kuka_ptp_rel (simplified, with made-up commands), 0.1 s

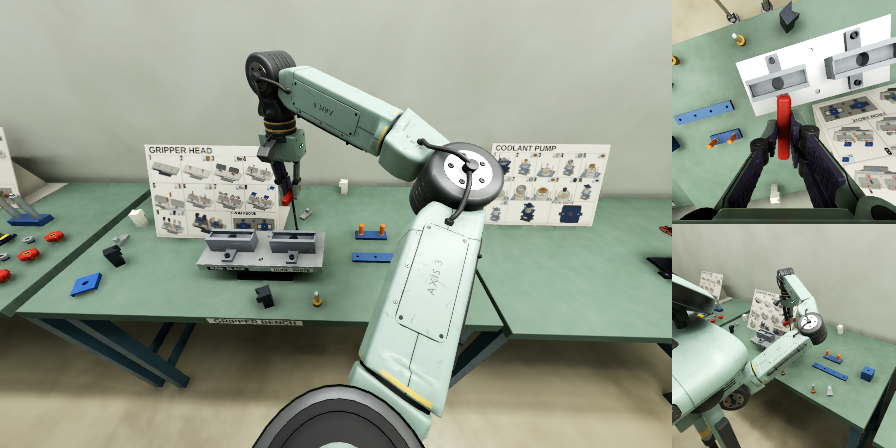R joints 34 113 -75 87 -67 105 -104, 717 127 232, 0 0 -100, 28 96 0, 15. Torso joints 620. Base. Head 1 41. Camera 240 2 538, 76 2 -65, 2 -100 0

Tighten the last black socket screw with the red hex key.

PTP_REL {A1 0.34, A2 1.24, A3 -1.18, A4 0.04, A5 1.23, A6 -1.13, A7 10.99}
GRIP(0.2)
